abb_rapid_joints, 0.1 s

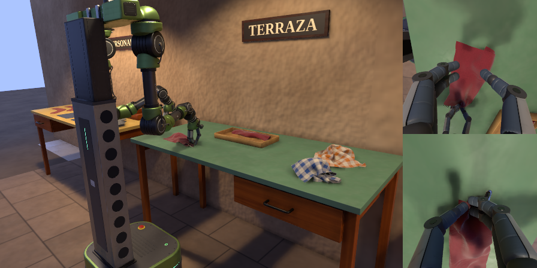R joints -22 -8 107 -14 -61 -157, 456 -92 818, 0 0 -100, -100 -4 0, 0, tips 0 -12 146, 12 5 147, -12 5 146. L joints -16 -8 121 -15 -76 -159, 457 142 903, 0 1 -100, 99 11 0, 37, tips 0 28 146, 12 -27 147, -12 -26 146. Torso joints 660. Base. Camera -742 -1417 1355, 67 70 -26, 72 -70 -4
T_ROB_R: MoveAbsJ [-22.3,-8.1,106.9,-14.3,-61.0,-157.5], vmax, fine, tool0;
T_ROB_R: g_MoveTo 0.0;
T_ROB_R: Set_thumb [0.0,-11.6,145.7];
T_ROB_R: Set_index [11.5,5.0,146.9];
T_ROB_R: Set_middle [-11.5,5.1,146.5];
T_ROB_L: MoveAbsJ [-16.1,-7.5,120.9,-14.8,-75.8,-159.2], vmax, fine, tool0;
T_ROB_L: g_MoveTo 37.0;
T_ROB_L: Set_thumb [0.0,27.5,145.6];
T_ROB_L: Set_index [11.5,-26.6,146.7];
T_ROB_L: Set_middle [-11.5,-26.5,146.5];
Set_torso [659.9];
Set_base [0.0,0.0,0.0];

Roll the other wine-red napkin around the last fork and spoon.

T_ROB_R: MoveAbsJ [-22.2,-7.8,106.2,-14.3,-60.8,-157.4], vmax, fine, tool0;
T_ROB_R: g_MoveTo 0.3;
T_ROB_R: Set_thumb [0.0,-12.6,143.6];
T_ROB_R: Set_index [11.5,9.6,145.9];
T_ROB_R: Set_middle [-11.5,10.2,145.5];
T_ROB_L: MoveAbsJ [-16.1,-7.5,120.9,-14.8,-75.9,-159.2], vmax, fine, tool0;
T_ROB_L: g_MoveTo 37.4;
T_ROB_L: Set_thumb [0.0,28.2,145.6];
T_ROB_L: Set_index [11.5,-26.9,146.6];
T_ROB_L: Set_middle [-11.5,-26.6,146.4];
Set_base [0.1,0.1,0.0];
